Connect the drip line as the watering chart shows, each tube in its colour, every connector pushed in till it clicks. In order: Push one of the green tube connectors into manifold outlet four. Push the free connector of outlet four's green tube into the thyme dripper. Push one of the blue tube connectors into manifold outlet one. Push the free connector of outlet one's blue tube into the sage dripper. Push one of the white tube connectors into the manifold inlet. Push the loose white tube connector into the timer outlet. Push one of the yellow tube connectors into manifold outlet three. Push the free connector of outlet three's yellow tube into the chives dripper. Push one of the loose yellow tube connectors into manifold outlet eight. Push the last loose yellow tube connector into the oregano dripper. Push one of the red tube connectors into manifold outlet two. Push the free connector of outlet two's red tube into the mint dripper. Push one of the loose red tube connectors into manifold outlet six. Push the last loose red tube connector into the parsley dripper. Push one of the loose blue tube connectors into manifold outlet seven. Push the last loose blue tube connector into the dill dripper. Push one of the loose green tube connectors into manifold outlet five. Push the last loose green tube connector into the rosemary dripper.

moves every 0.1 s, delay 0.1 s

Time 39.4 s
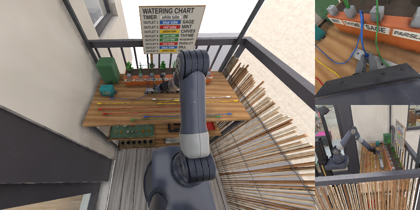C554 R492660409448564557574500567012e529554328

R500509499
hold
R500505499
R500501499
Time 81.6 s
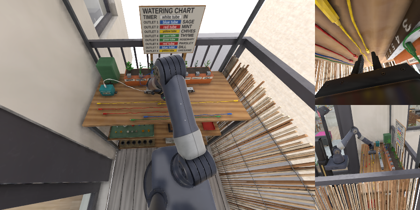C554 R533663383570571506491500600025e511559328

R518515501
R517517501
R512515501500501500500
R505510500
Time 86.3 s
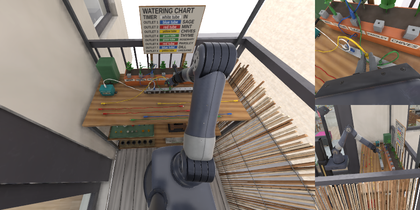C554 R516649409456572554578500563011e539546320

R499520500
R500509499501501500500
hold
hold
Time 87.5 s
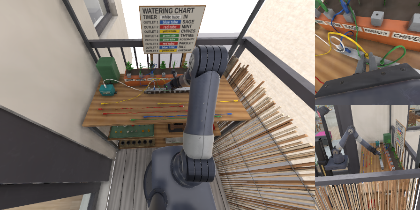C554 R515654409458571556580500560011e539548323

hold
R500506499
R500511499
R500511500
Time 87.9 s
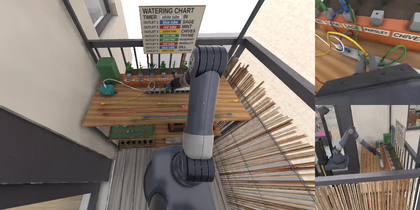C554 R515656409458571556580500560011e539549324

R500507500
R500505500
R500506499
R500509499
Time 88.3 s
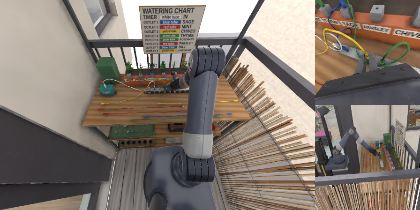C554 R515658409457571557580500560011e539550325

R500511499
R500512499499500500500
R500512499
R500509499
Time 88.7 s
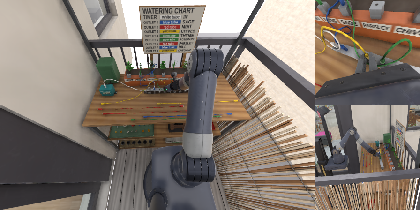C554 R515660410457570557580500560011e539552327

R500508499
R501504499
R501500499
R501499499
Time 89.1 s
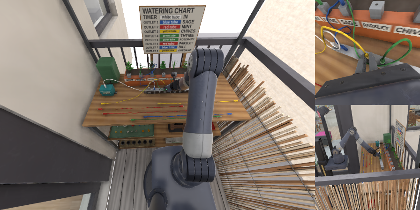C554 R515660409457570557580500560011e539551326

hold
hold
R501499499500500500514
R501499499500500500509
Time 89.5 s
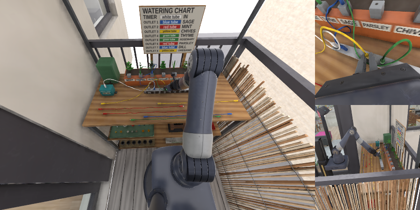C554 R515660409457571556580500560016e539551326

hold
R500501499
R501499497500500500506
R504494494500500501500
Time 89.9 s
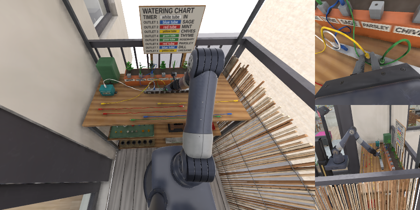C554 R516659408457571556580500560026e539551325

R505487489498502503500
R504481484496504505500
R492480480493506510500
R473484480489509516500
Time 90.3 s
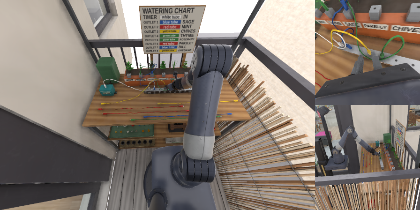C554 R516652402454570554583511555026e540545319

R456488482485512519500
R446490483481515521500
R442492483478515521500
R440492483477515521500
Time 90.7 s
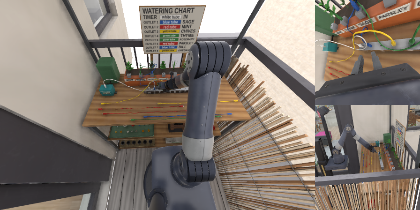C554 R490646394442569544582552525026e532542315

R439491483476515520500
R440492483475515518500
R440494483473515516500
R442497485472515515500
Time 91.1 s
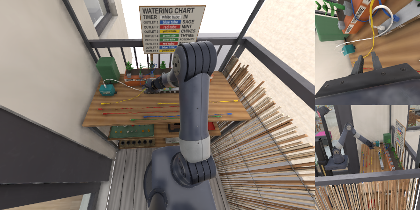C554 R467643387435568533569572489026e522542313

R443502487471515513500
R444508490471515511500
R444511492471516510500
R445513492470516508500
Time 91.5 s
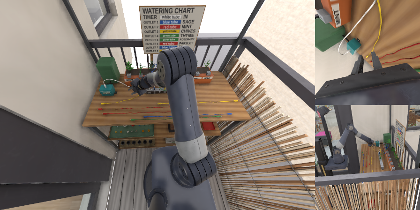C554 R443646383429568519549567444026e510548317

R445514492469516506500
R446514493470516504500
R445515493470516503500
R446516493470517501500
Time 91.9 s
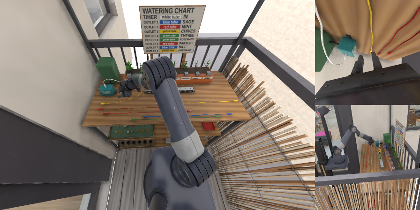C554 R419651379428569504529535411026e497560322

R450518493473515500500
R456521493479512499500
R468521494485509499500
R480517495491506499500
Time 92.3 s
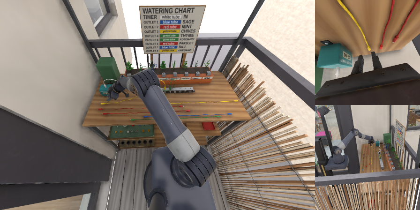C554 R400660376430571494512503401026e486574325

R491510498496503500500
R497504500
R500501500
hold
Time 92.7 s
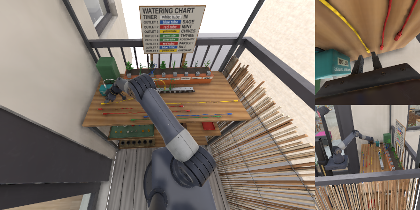C554 R397663376430571493509500400026e484577325

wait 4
R502500500
hold
hold
hold
R494505498500500500492
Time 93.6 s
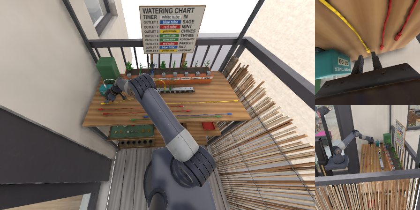C554 R397663376430571493509500400026e484577325

R487511498
R483516497500499500500
R483517497
R489515498
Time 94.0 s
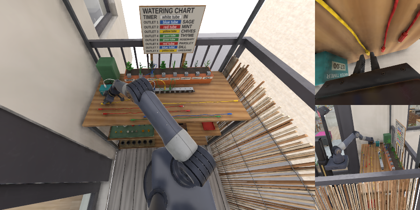C554 R390669375430571492510499401018e480585325

R496511499
hold
hold
R501503499500499500500
R501503499500499500482
